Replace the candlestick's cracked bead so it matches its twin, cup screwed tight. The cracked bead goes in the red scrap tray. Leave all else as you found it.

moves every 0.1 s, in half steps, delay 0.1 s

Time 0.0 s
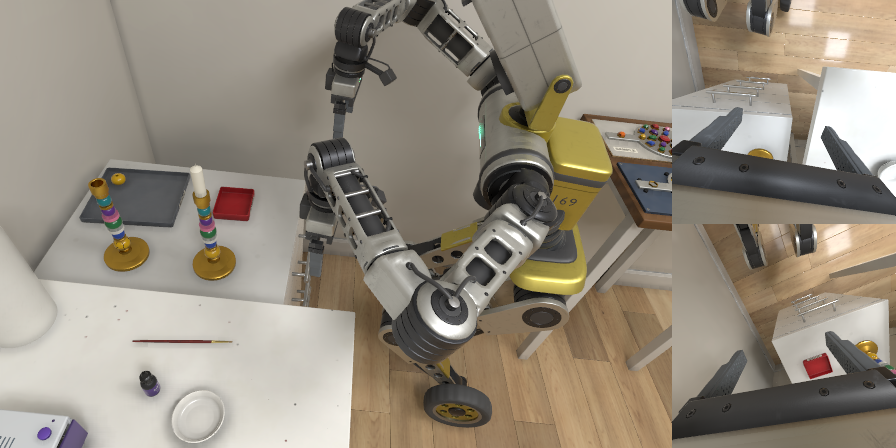C547 R518642457500600500479500402110e555595518 L509662382500600500479500402110e542618319

hold
R500494500 L500494500
R500480500e500482500 L500480500e500482500
R500464500e500464500 L500464500e500464500
R500458500e500456500 L500458500e500456500
R500466500e500462500 L500466500e500462500
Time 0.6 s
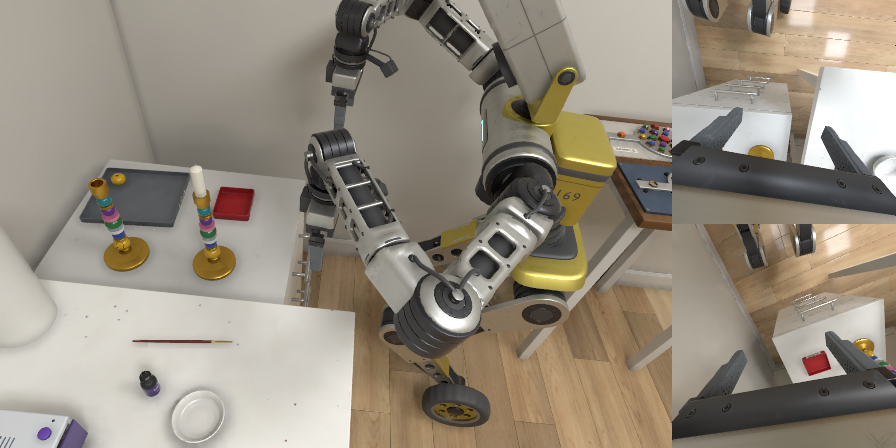C547 R518636457500600500479500402110e555591518 L509657382500600500479500402110e542614319

R500480500e500476500 L500480500e500476500
hold
R500500500
hold
hold
hold
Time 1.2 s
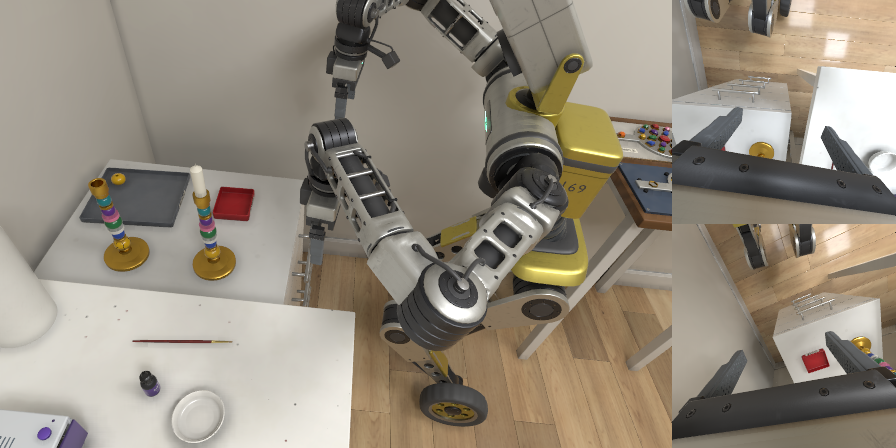C547 R518633457500600500479500402110e555585518 L509653382500600500479500402110e542609319

B502500505
B507500516
B515500532
B522501547
R499502497 L499500497 B527502560
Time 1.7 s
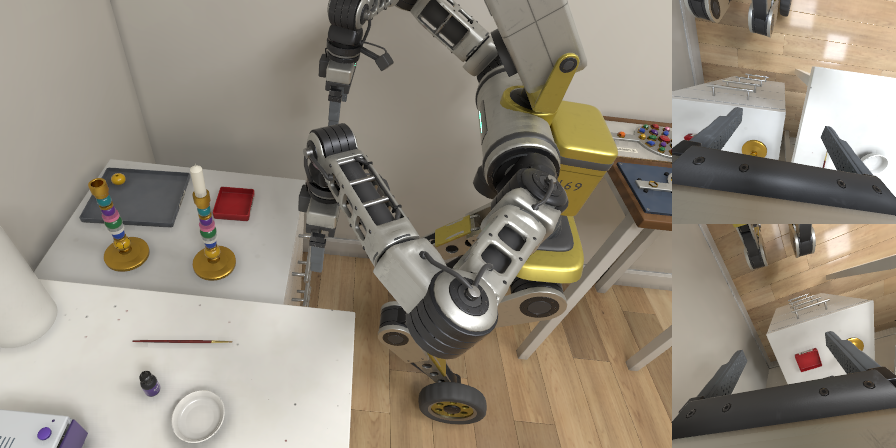C547 R514633453500600500483500401110e549585516 L509653378500600500484500401110e545609317

L501500496 B530502568
R499500497 B532502571
B532502571
B530502566
B526501558
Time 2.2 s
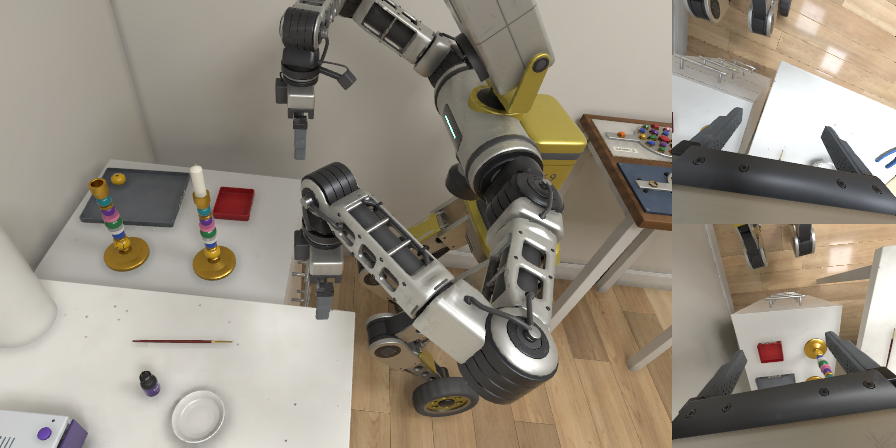C547 R494633429500600500508500400110e513585499 L508653355500600500508500400110e558609304

B520501546
L499500502 B513501531
B506500514
R501498503 L499500504 B501500507
B499500511
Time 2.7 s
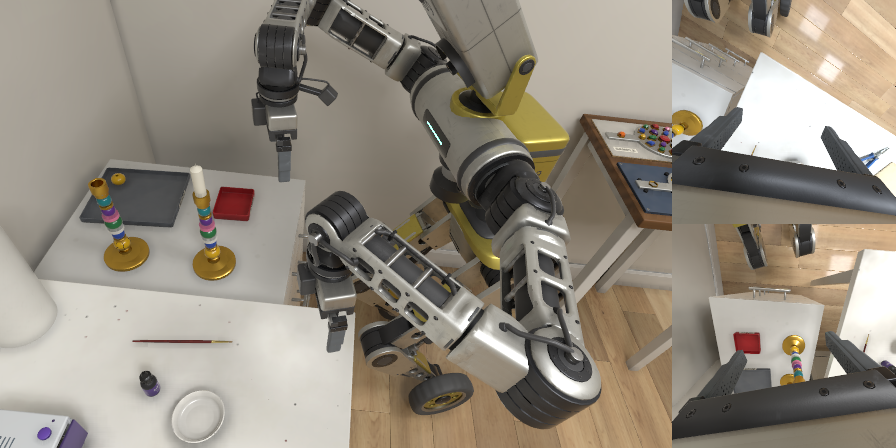C547 R486633413500600500523500403110e494585484 L510653341500600500523500403110e567609299

L500500500 B500500522
L501500496 B500500533
B500500542
B500500551
R501500498 B501500559
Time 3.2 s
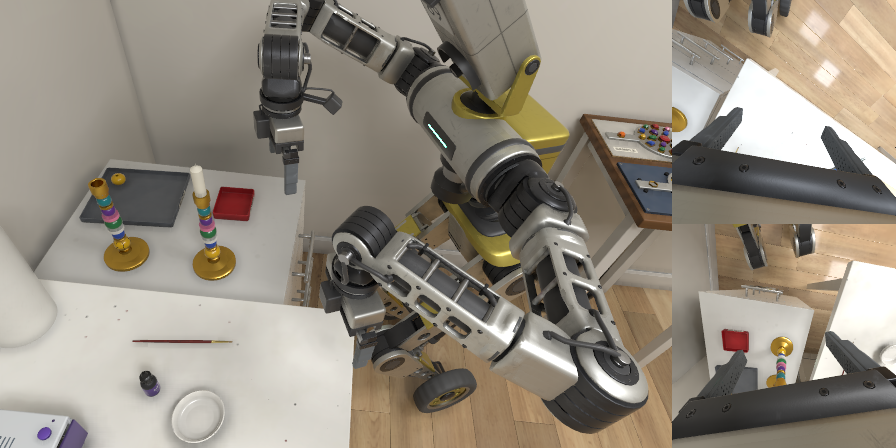C547 R489633402500600500533500406110e490585476 L520653334500600500533500406110e579609298

B501500566
L503500499 B500500572
B500500577
B500500580
B500500582
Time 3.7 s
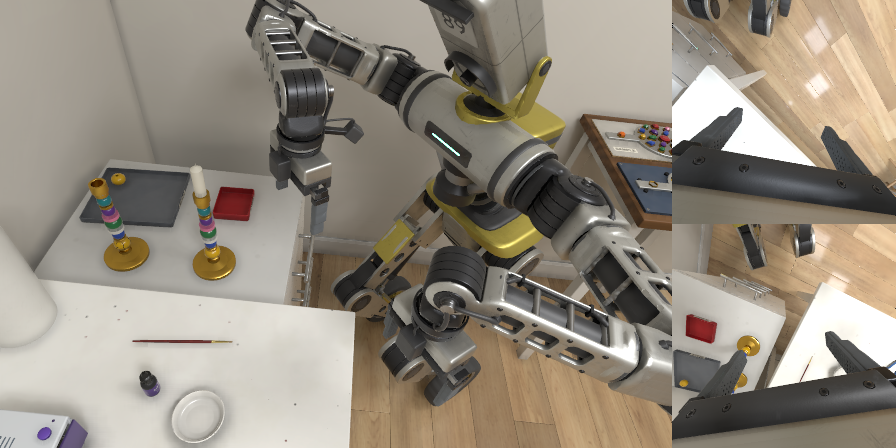C547 R497633380500600500554500416110e481585450 L544653321500600500554500416110e612609300

B500500582
B500500581
B500500579
B500500576
B500500572
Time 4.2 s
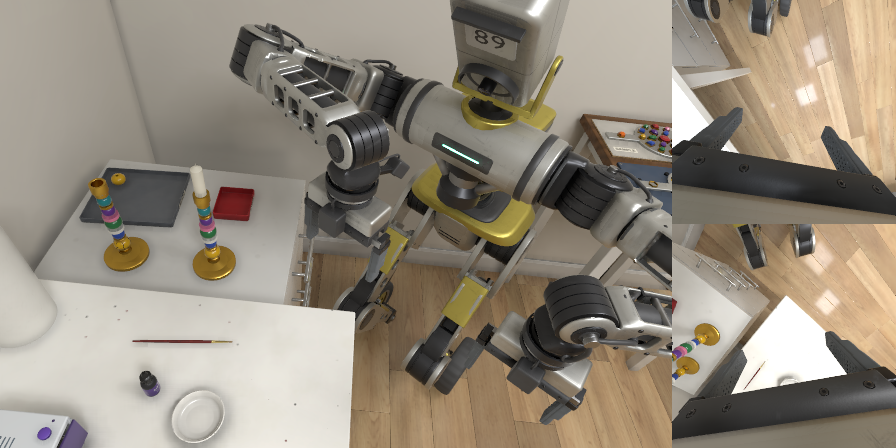C547 R517633354500600500578500438110e479585418 L580653313500600500578500438110e649609313

B500500566
B500500559
L498500499 B500500550
B500500542
B500500532
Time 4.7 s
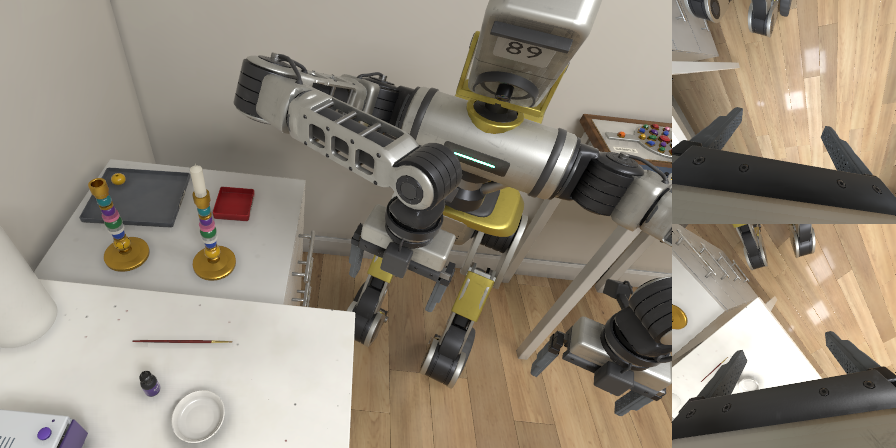C547 R535633340500600500590500456110e484585393 L606653314500600500590500456110e673609331

B500500522
R497500501 L497500501 B500500512
hold
hold
hold
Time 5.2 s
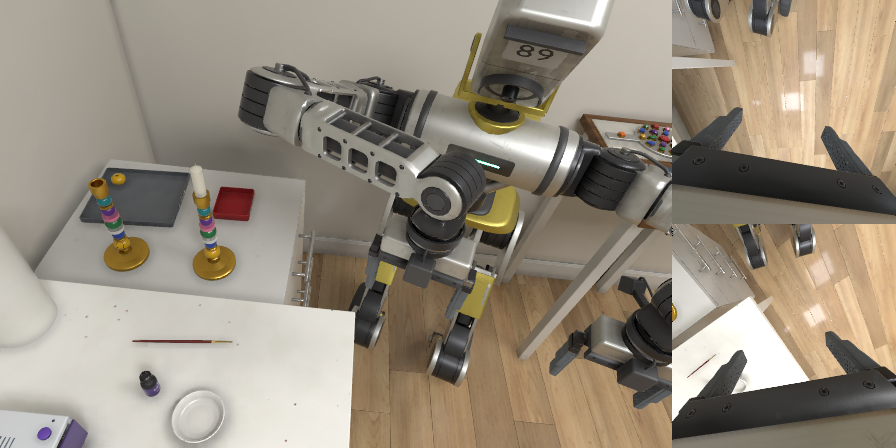C547 R540633338500600500592500462110e486585386 L612653316500600500592500462110e680609337

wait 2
R503500499501502498500
R508500496499506496500
R514500494497514491500
R522498490496522486500e499494504
R528496486496528480500e500490506
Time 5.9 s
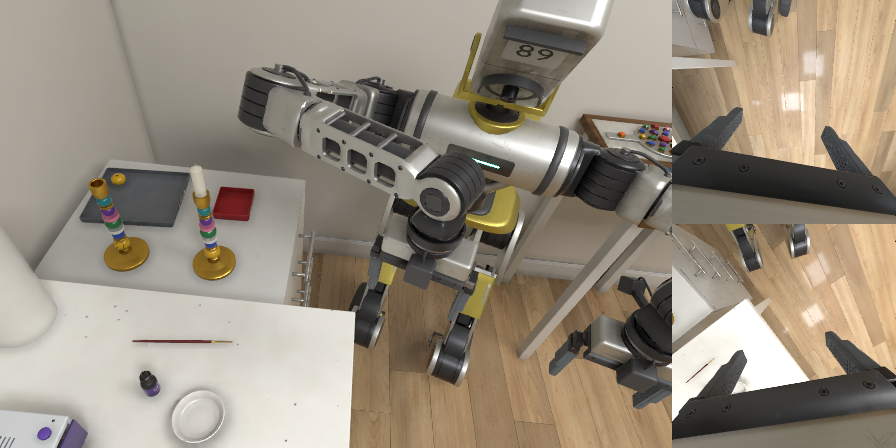C547 R541633337503600499590496457110e486586386 L612653316500600500592500462110e680609337

R536492480496536474500e500492506
R541488475497544470500e498494506
R547482471499550464500e498492506
R551476465500556458500e495492509
R552468460502562453500e495492511
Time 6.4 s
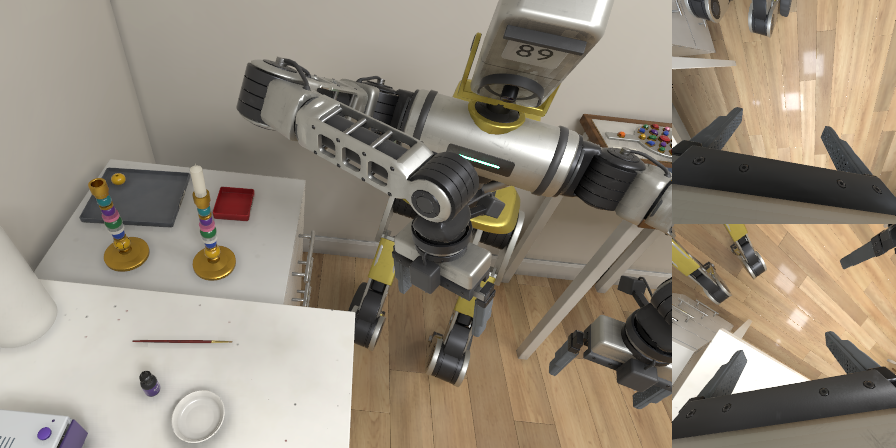C547 R550631332523597492570478433110e486583387 L612653316500600500592500462110e680609337

R552456453506568445500e495492511
R548446448510572440500e495492511
R539436441514574435500e494490513
R530426436520576429500e496490513
R519414431522574423500e496490513
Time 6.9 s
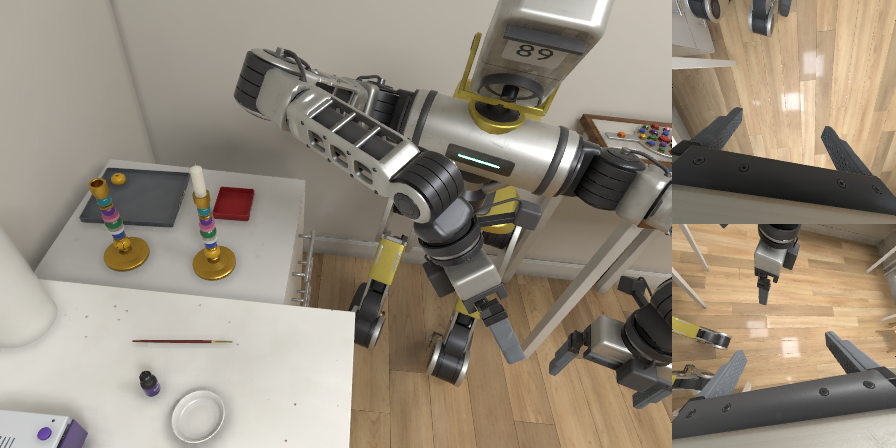C547 R564618319558575470495466406110e485581390 L612653316500600500592500462110e680609337

R506406426524572417500e494492513
R488402425525572412500e494490513
R471398426527568408500
R455396429525562405500
R439396435522556402500
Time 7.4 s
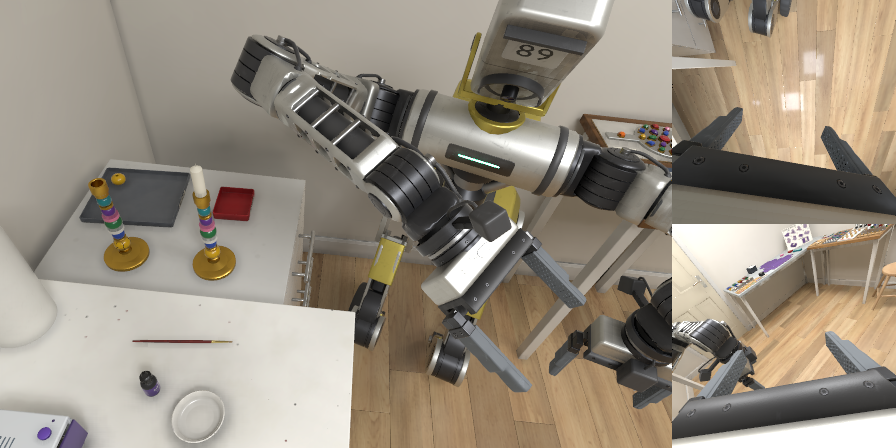C547 R564593299571534438430520431110e484578393 L612653316500600500592500462110e680609337

R422400442518552401500
R409408449514546402500
R402414459509542404500e496494511
R397424468503536409500e498490512
R397430481498530413500e498490512
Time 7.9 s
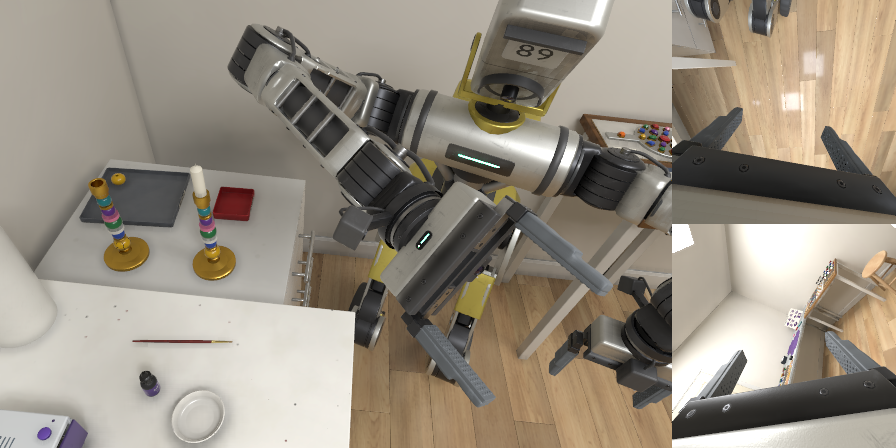C547 R543568285546491412457585469110e483576397 L612653316500600500592500462110e680609337

R397442489496526419500e499492510
R401452494494524425500e499494510
R408460501491520434500e500494508
R419468506488518444500e500494508
R431476508490514453500e498496506
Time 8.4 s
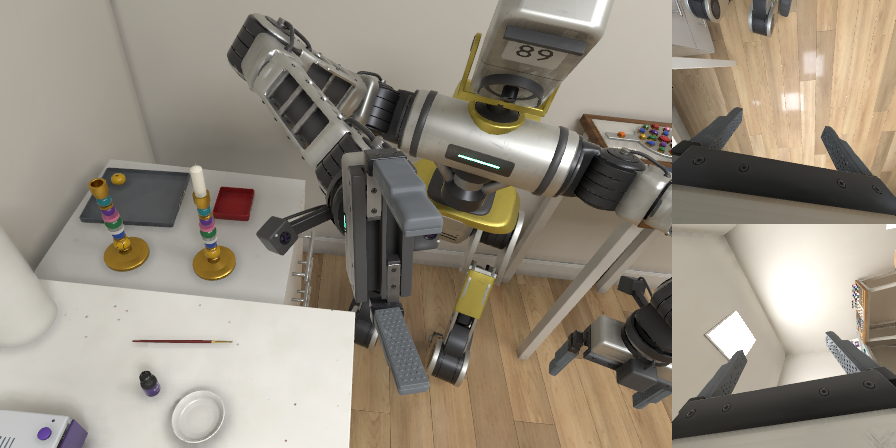C547 R519554282511468406513594470110e483574399 L612653316500600500592500462110e680609337

R445482508490510464500e499496504
R458486508492508472500e501496504
R473492506495506482500e501498503
R487496502497504491500
hold
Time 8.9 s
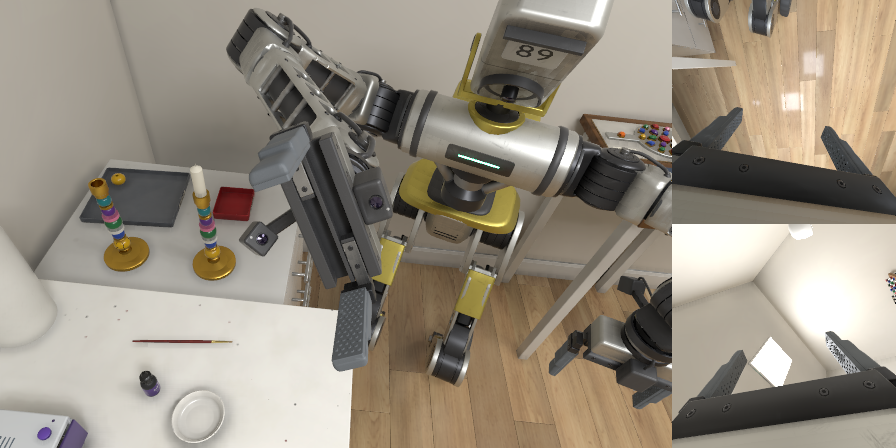C547 R503548284488460409542581459110e482573401 L612653316500600500592500462110e680609337

R500502500
hold
hold
R489504509497502491460
R476512522494506479500
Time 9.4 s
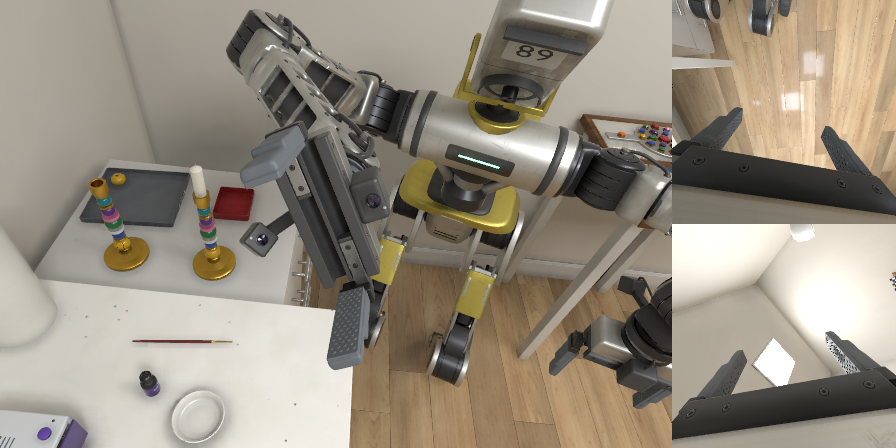C547 R502548284486459410543580458110e482574401 L612653316500600500592500462110e680609337

R455524543487512460500e477514514
R439532561482518444500e472520516
R425540573477522432500e469526518
R419544578474522427500e470528516
R418548581473524425500e472530514
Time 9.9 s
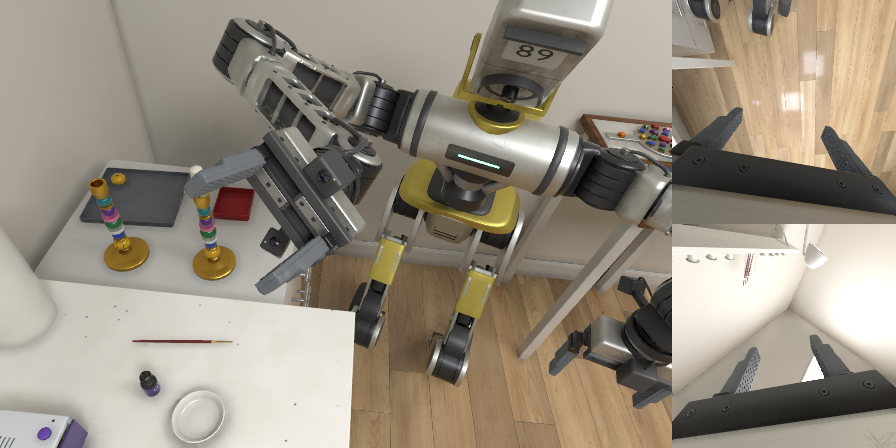C547 R489555296460459418563552443070e476578404 L612653316500600500592500462110e680609337

R419550584471526426500e475530513
R419556584469528430500e477528514
R419558584467530431500e477528514
R421558584465532431500e477532514
R423560585464534432500e478532518
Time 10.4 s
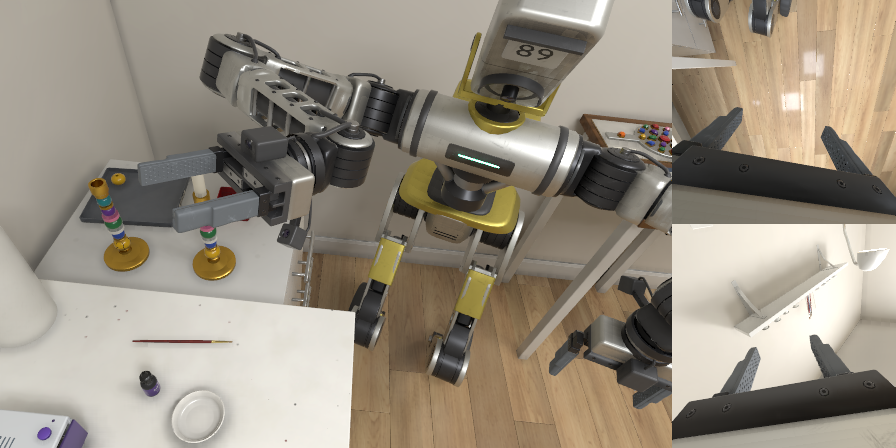C547 R466570320419483444558483421070e469586409 L612653316500600500592500462110e680609337

R423562585464536434500e478530523
R425564586463538436500e477532528
R428564584464540441500e478532531
R432566584465542443500e479532533
R433566582465544443500e481522542
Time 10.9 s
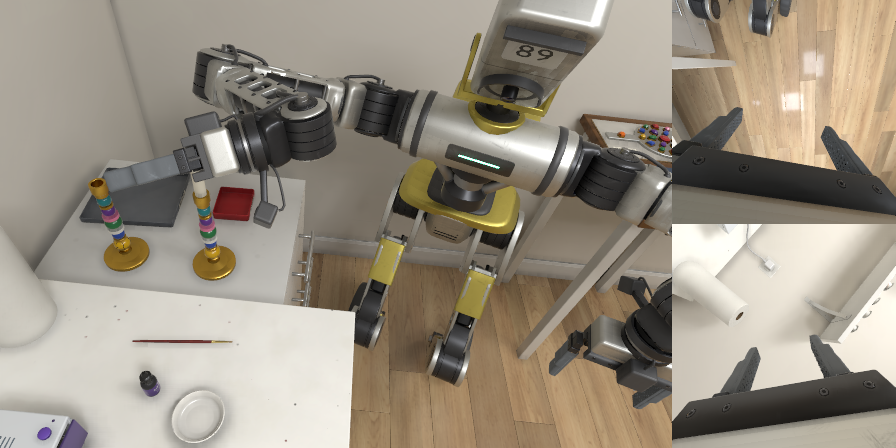C547 R447587343406522474507436423070e462595415 L612653316500600500592500462110e680609337

R435566582465544445500e483512553
R437564583466544448500e486510558
R439564582468546448500e489514557
R440564580469548451500e490520553
R440566578471550453500e491526550
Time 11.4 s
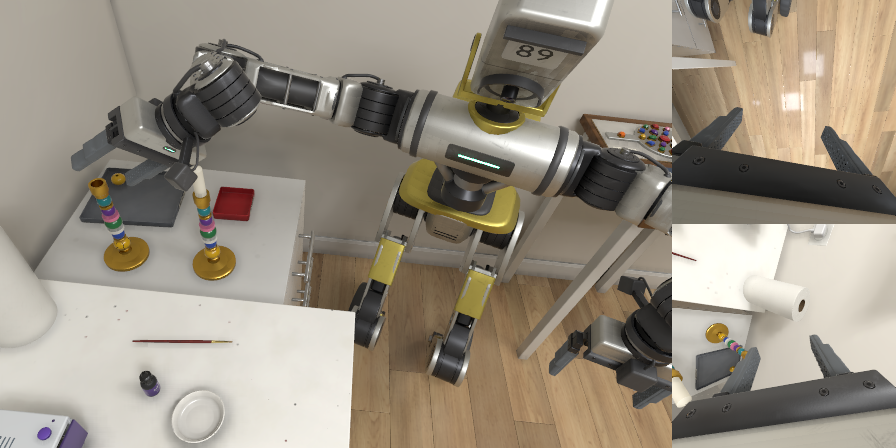C547 R430604365421562497446429456070e458599429 L612653316500600500592500462110e680609337

R442566578472550454500
R443564576473548452500
R443562575474548454500
R443562575478550456500
R446562573480550456500
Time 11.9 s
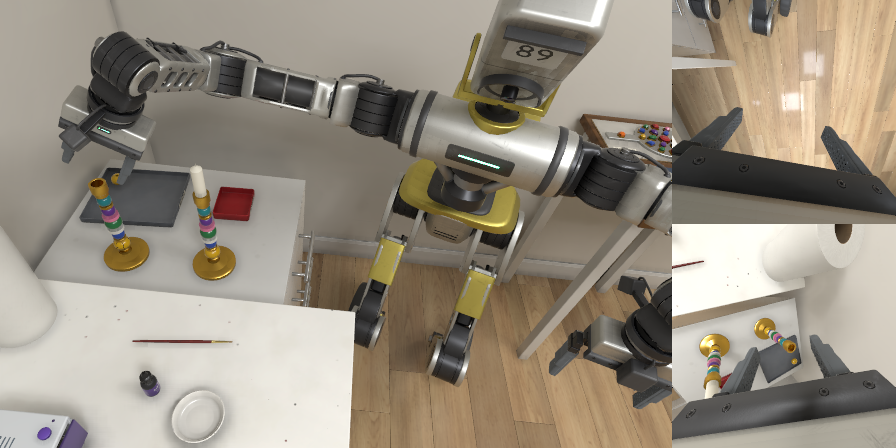C547 R414622385456590507410456505070e456606441 L612653316500600500592500462110e680609337

R446560571482550457500
R448556568483546459500
R454548561484542464500
R465534544489532474500
R479522527494520486500
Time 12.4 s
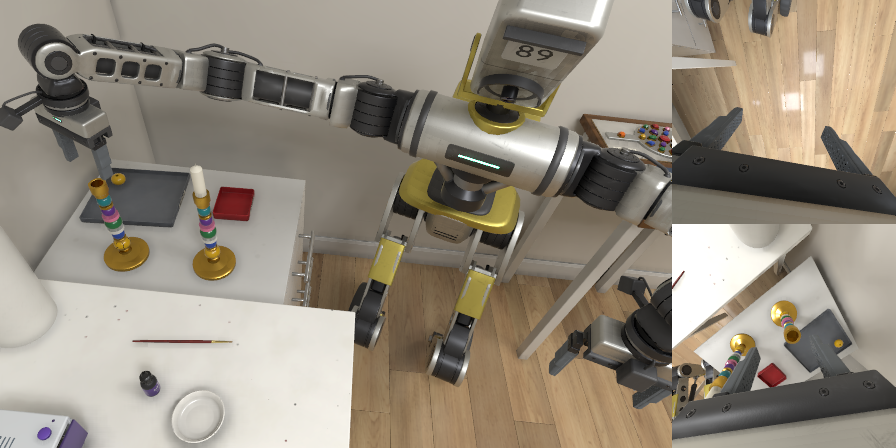C547 R401636403495600502412495548070e456609443 L612653316500600500592500462110e680609337

R490510512498508493500
hold
hold
hold
R499514502499500502476
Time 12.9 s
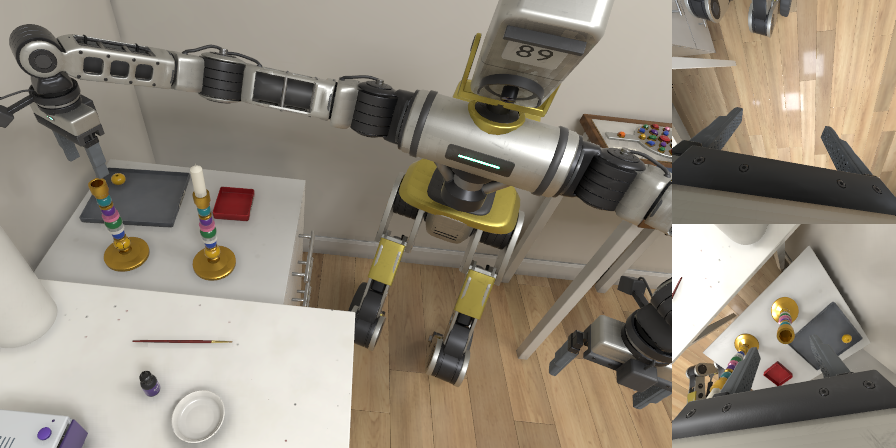C547 R399638405500600500415500553070e456609440 L612653316500600500592500462110e680609337

R498528506
R497544510
R497552510
R498552506
R499542502
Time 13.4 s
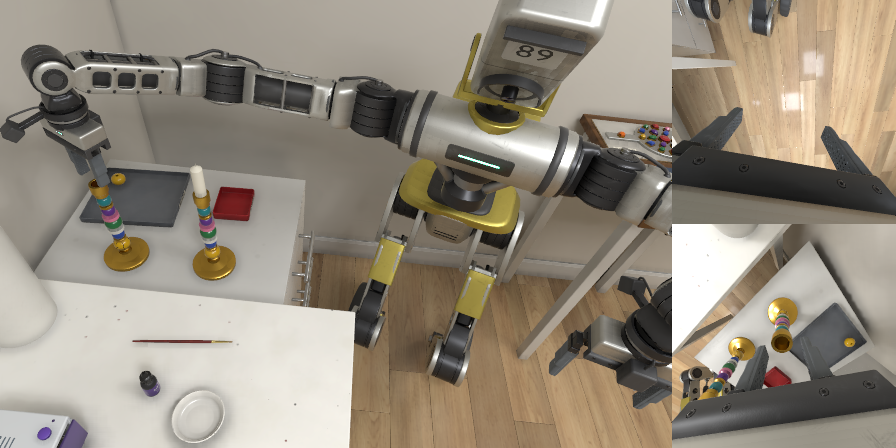C547 R398648407499600500415499553046e456612445 L612653316500600500592500462110e680609337

R500532500
R499524502
hold
hold
R501500498
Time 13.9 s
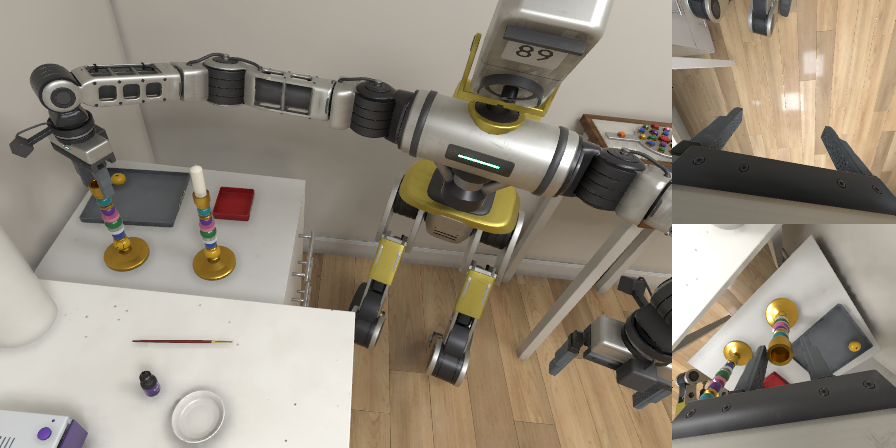C547 R398654407499600500415500553046e456615447 L612653316500600500592500462110e680609337

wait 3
R503500497
R504500493
R504500495
hold
hold
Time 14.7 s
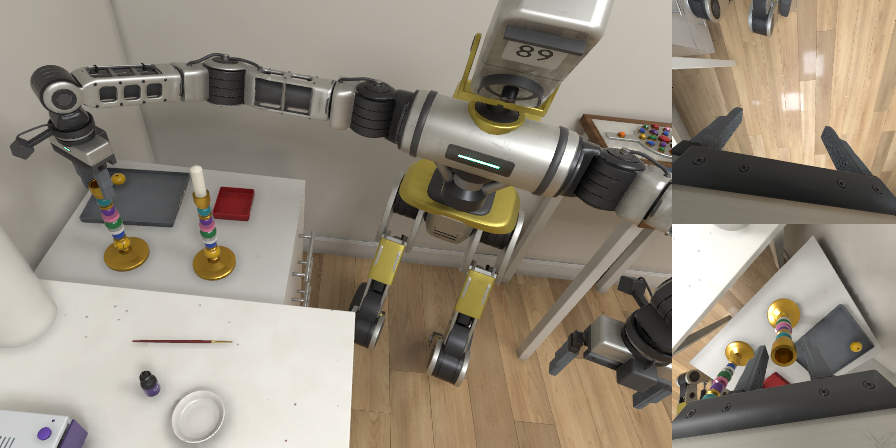C547 R399654406499600500415500553046e456615447 L612653316500600500592500462110e680609337

hold
R500500500500500500474
hold
hold
hold
hold
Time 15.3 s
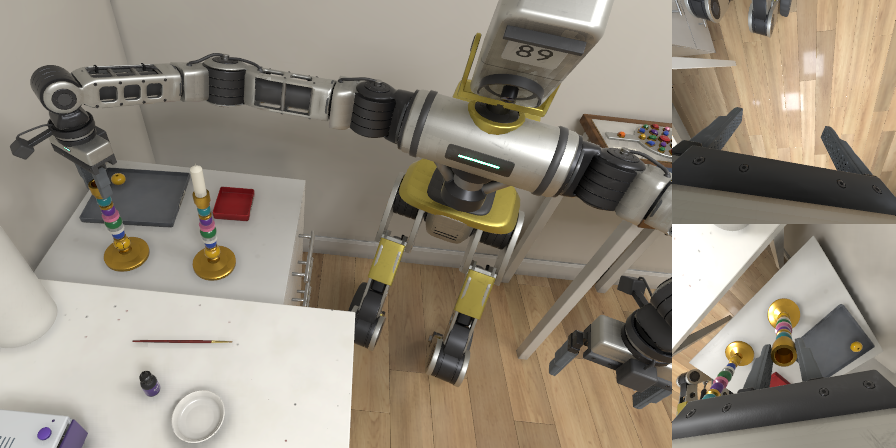C547 R399654406500600500415500553031e456615447 L612653316500600500592500462110e680609337

hold
R503508499
R503516499500496500500
R501518498501476498500
R500520500501448498500e503496503
R501520503503418499500
R501518503503398499500
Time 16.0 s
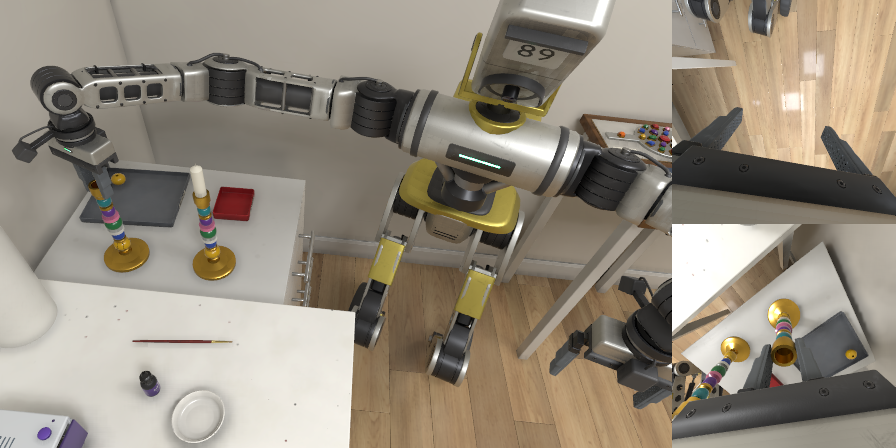C547 R399655405499600499407500537031e456614447 L612653316500600500592500462110e680609337

R499518502503388499500
R499518502503386499500
R501518503502386501500
R501518503502386501500
R499516504503386499500
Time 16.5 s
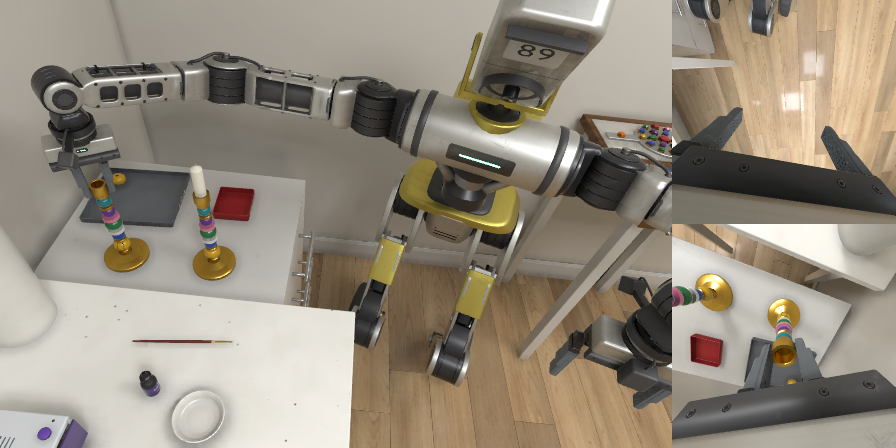C547 R399654405499600499417499444031e456614448 L612653316500600500592500462110e680609337

R499516504503388499500
R499512502502388501500
R501510503502386501500e503496505
R499508502500386500500
R501506503500386500500
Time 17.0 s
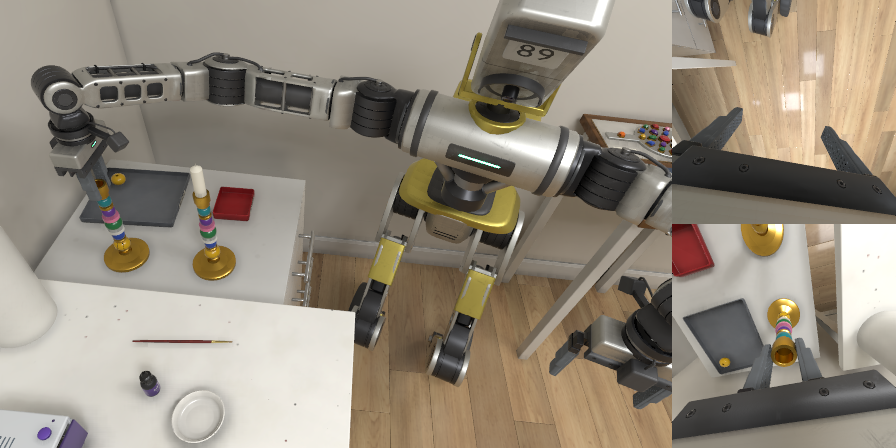C547 R399654405500600499504499400031e456614447 L612653316500600500592500462110e680609337

R499504502502386501500
R499502502500386500500
R499502502500386500500
R501502503500386500500
R501502503500388500500
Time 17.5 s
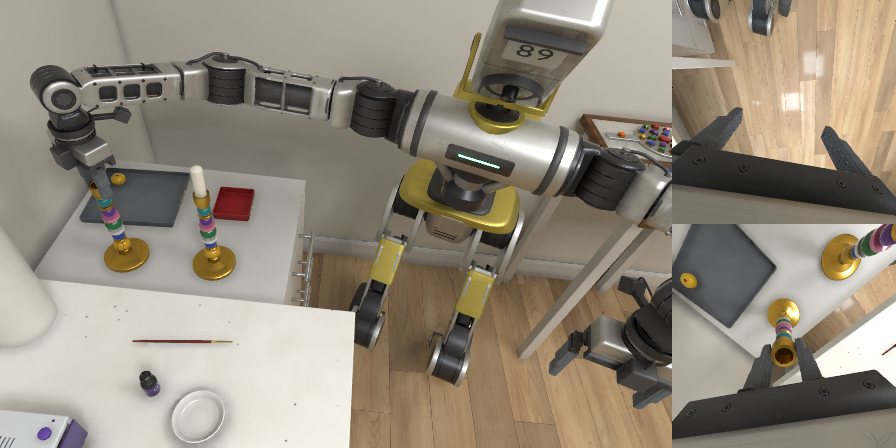C547 R399654405500600499588500453031e456614447 L612653316500600500592500462110e680609337

R499502502500388500500
R499502502500388500500e502494501
R499502502500388500500
R499502502500388500500
R499502502500388500500
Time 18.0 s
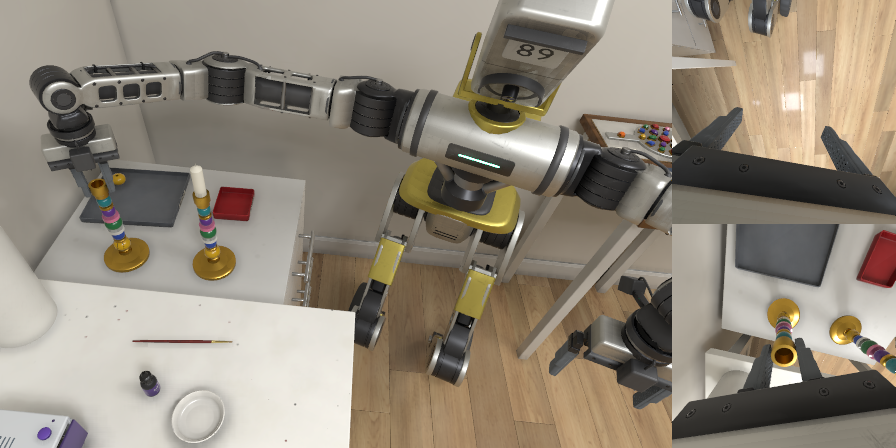C547 R399654405500600500586500551031e456613447 L612653316500600500592500462110e680609337

R499502502500388500500
R501502503500388500500
R501502503500388500500
R499502502500390500500
R499502502500408500500
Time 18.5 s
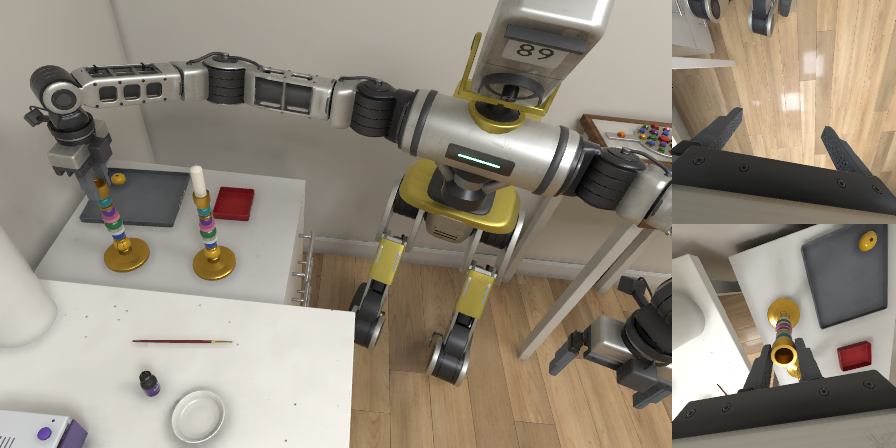C547 R399654405500600500502500600031e456614447 L612653316500600500592500462110e680609337

R499502502500432500500
R499502502500462500500
hold
R499502502500498500500
hold
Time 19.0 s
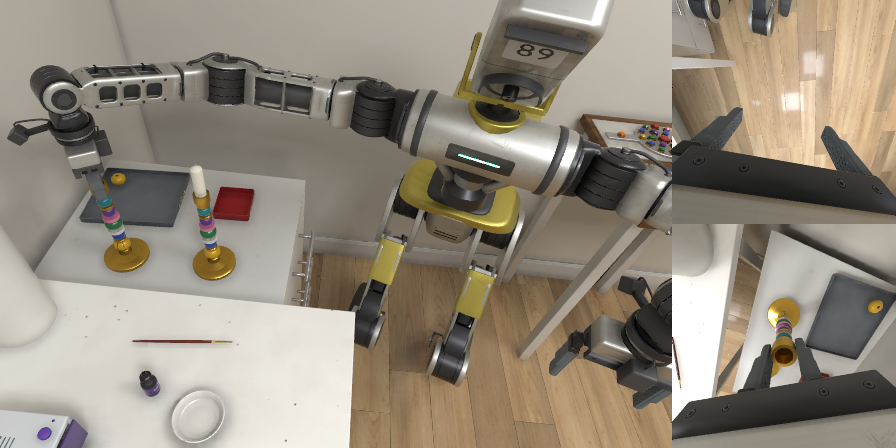C547 R399654405500600500451500587031e456614447 L612653316500600500592500462110e680609337

R499502502500504500511
R499502502500524500500
R499500502500550500500
R500498500500578500500
R501500498500596500500
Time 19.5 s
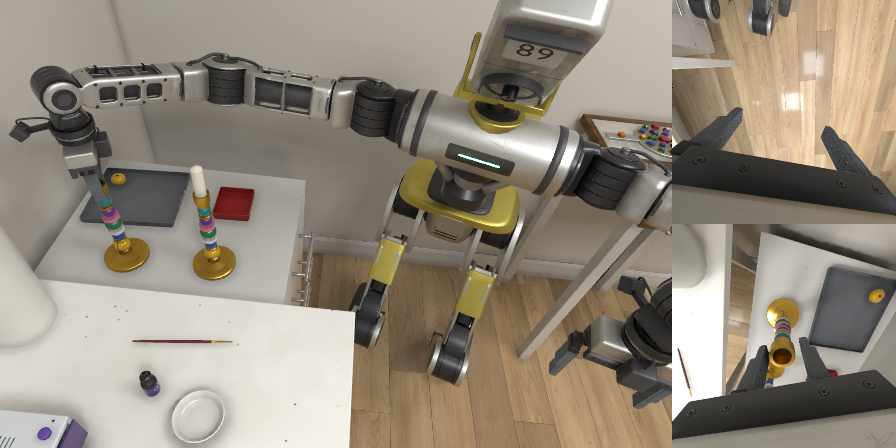C547 R399655406500600500462500592042e456614447 L612653316500600500592500462110e680609337

R501500498500604500500
R500500500500606500500
R500500500500608500500
R500500500500608500500
R500500500500606500500
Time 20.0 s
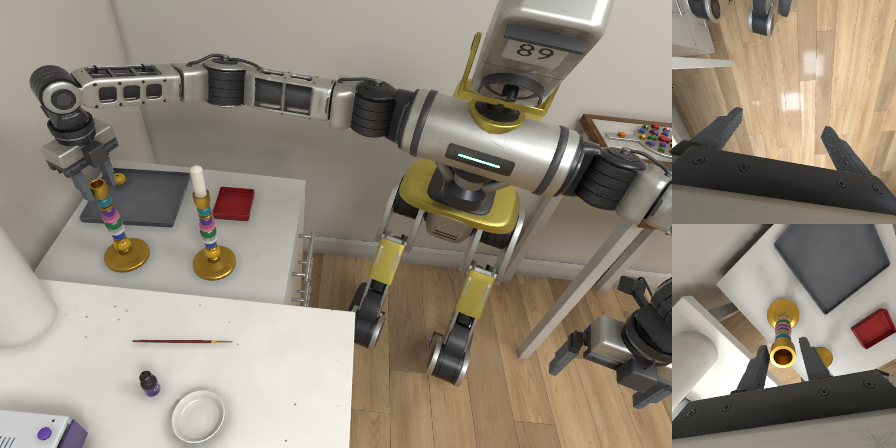C547 R399654406500600500556500583042e456615447 L612653316500600500592500462110e680609337

R500498500500606500500
R502498501500606500500e501494503
R502500501500608500500
R500500500500608500500
R500500500500606500500
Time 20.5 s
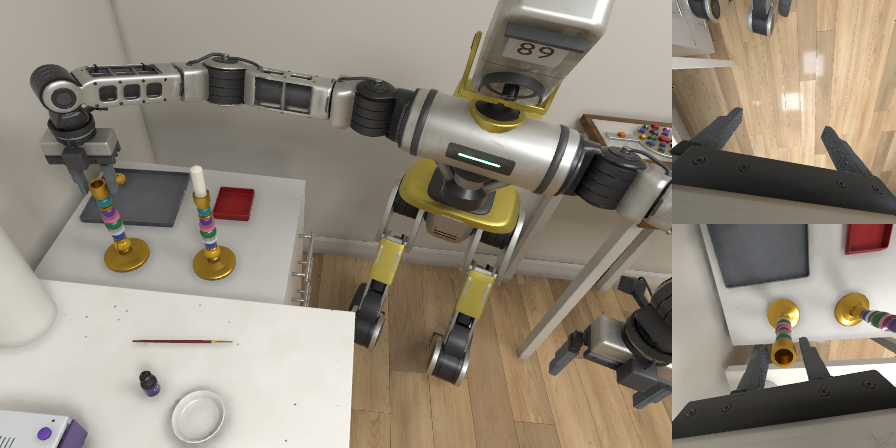C547 R399654406500600500600500500042e456614447 L612653316500600500592500462110e680609337

R500498500500606500500
R500500500500608500500
R500500500500608500500
R500500500500606500500
R500498500500606500500
